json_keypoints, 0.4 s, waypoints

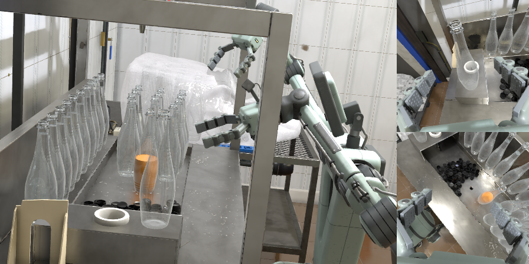R 467 -126 1219, 49 41 -77, 64 -77 0, 116. L 511 369 1139, 92 16 -37, 17 -98 0, 116. Camera 492 1729 1494, 2 -97 -25, -99 -4 9
{"right": {"points": [407.8, -175.9, 1310.6, 423.3, -74.4, 1218.5, 510.8, -178.5, 1219.0]}, "left": {"points": [401.2, 350.1, 1182.7, 522.9, 302.4, 1138.7, 499.4, 436.3, 1138.6]}}

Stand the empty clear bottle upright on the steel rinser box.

{"right": {"points": [407.7, -175.7, 1310.8, 423.3, -74.3, 1218.6, 510.8, -178.4, 1219.2]}, "left": {"points": [381.0, 345.8, 1191.6, 502.4, 298.3, 1146.7, 478.8, 432.1, 1146.8]}}
